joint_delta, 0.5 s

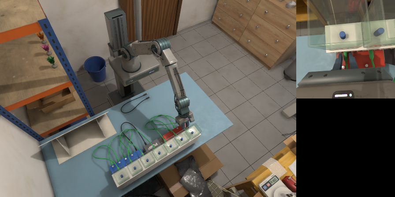R joints -14 46 -15 85 19 26 -10, 741 45 119, 42 0 -91, 0 -100 0, 20. Torso joints 509. Base. Camera 1020 -444 1266, -45 29 -84, 52 85 2

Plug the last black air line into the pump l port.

R617370635670503458284500 B500500500
